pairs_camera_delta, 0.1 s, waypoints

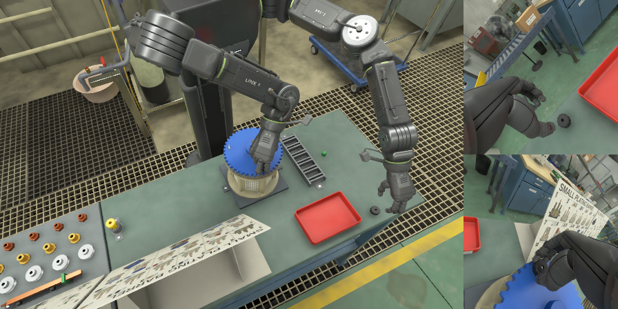R 98 33 753, 5 57 82, -44 75 -49, 14, tips 1 25 102, 20 47 104, 2 56 105, -8 34 48, -18 34 43. L 443 135 779, 6 57 82, -23 -79 56, 37, tips 13 -14 104, 20 -64 105, 5 -64 105, -9 -34 56, -18 -33 50. Base. Camera 824, -6 -56 -82

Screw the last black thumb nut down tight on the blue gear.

R: position x=-1 y=-1 z=+0 rotation rx=-0.1 ry=+0.1 rz=+0.1 grip=-13 thumb thumb_x=+23 thumb_y=+33 thumb_z=-16 index index_x=-2 index_y=-10 index_z=-4 middle middle_x=+2 middle_y=-20 middle_z=-10 ring ring_x=+0 ring_y=+1 ring_z=-1 little little_x=+0 little_y=+0 little_z=+0 | L: position x=+0 y=+0 z=+0 rotation rx=+0.1 ry=+0.2 rz=+0.0 grip=-1 thumb thumb_x=-1 thumb_y=+0 thumb_z=+0 index index_x=+1 index_y=+0 index_z=+0 middle middle_x=+0 middle_y=+0 middle_z=+0 ring ring_x=+0 ring_y=+0 ring_z=+0 little little_x=+0 little_y=+0 little_z=+0 | base forward=+0 left=+0 turn_left=+0.0
